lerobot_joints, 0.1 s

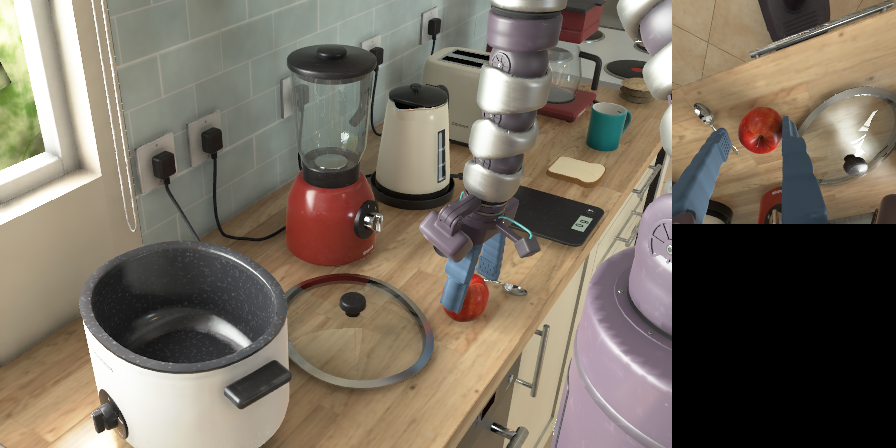R joints 35 17 1 33 -18 -4 -11, 388 -218 45, 16 -1 -99, 14 99 1, 90. Torso joints 415. Camera 19 685 761, 47 -72 -52, -83 -55 1
{"j1.pos": 34.8, "j2.pos": 16.6, "j3.pos": 1.3, "j4.pos": 33.1, "j5.pos": -18.0, "j6.pos": -3.5, "j7.pos": -10.6, "grip.pos": 77, "t1.pos": 415.5}

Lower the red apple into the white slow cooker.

{"j1.pos": 35.0, "j2.pos": 17.0, "j3.pos": 0.8, "j4.pos": 33.1, "j5.pos": -17.7, "j6.pos": -4.0, "j7.pos": -10.3, "grip.pos": 77, "t1.pos": 415.5}
